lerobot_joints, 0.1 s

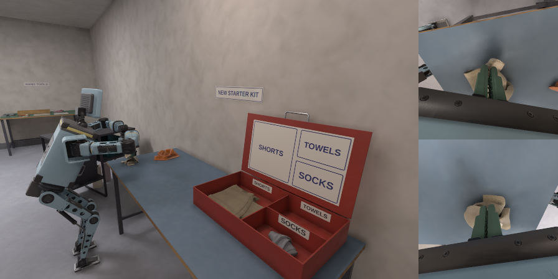R joints 120 33 -86 108 93 -86 -29, 476 -88 923, 1 14 -99, -97 -25 -5, 2. L joints 131 37 -98 111 98 -78 -38, 475 116 926, 3 -13 -99, 93 -35 7, 4. Torso joints 370. Base. Camera -10 -1946 1561, 56 78 -26, 81 -58 1
{"right_j1.pos": 120.2, "right_j2.pos": 32.7, "right_j3.pos": -85.6, "right_j4.pos": 108.0, "right_j5.pos": 93.2, "right_j6.pos": -86.3, "right_j7.pos": -29.3, "right_grip.pos": 2, "left_j1.pos": 130.6, "left_j2.pos": 36.6, "left_j3.pos": -97.7, "left_j4.pos": 110.5, "left_j5.pos": 98.4, "left_j6.pos": -78.5, "left_j7.pos": -37.8, "left_grip.pos": 3, "t1.pos": 369.9, "forward.pos": 0.0, "left.pos": 0.0, "turn_left.pos": 0.0}

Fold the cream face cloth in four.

{"right_j1.pos": 122.1, "right_j2.pos": 34.1, "right_j3.pos": -83.7, "right_j4.pos": 108.2, "right_j5.pos": 95.4, "right_j6.pos": -86.1, "right_j7.pos": -25.7, "right_grip.pos": 0, "left_j1.pos": 133.9, "left_j2.pos": 37.5, "left_j3.pos": -97.5, "left_j4.pos": 110.2, "left_j5.pos": 101.0, "left_j6.pos": -78.3, "left_j7.pos": -32.5, "left_grip.pos": 6, "t1.pos": 367.5, "forward.pos": 0.0, "left.pos": 0.1, "turn_left.pos": 0.0}
